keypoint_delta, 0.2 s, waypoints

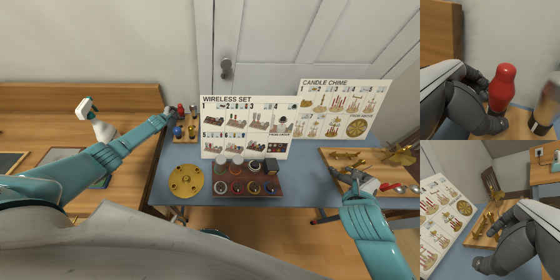R 442 448 212, 3 55 84, 100 0 -3, 25, tips 15 19 124, 15 75 126, 6 44 74. L -172 578 619, 63 64 45, 53 6 -84, 44, tips 15 -17 125, 21 -76 125, 4 -76 126. Base. Camera 626, 0 80 60, 100 0 0

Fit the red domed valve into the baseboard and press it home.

R500500500495500500504500500t500500500i500500500m500500500 L505504502497501505501501497t500499500i500500500m500500500
